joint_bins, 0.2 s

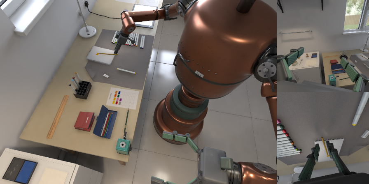R joints -26 42 29 115 -141 79 29, 333 -592 67, 33 -27 -90, 62 79 0, 30. L joints 25 61 3 102 -72 49 -55, 615 254 515, 64 -75 -18, -76 -57 -32, 138. Torso joints 441. Camera 708 289 1027, -28 -42 -87, -83 55 0

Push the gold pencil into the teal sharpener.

128 128 128 128 128 129 128 55 128 128 128 128 128 128 128 255 128
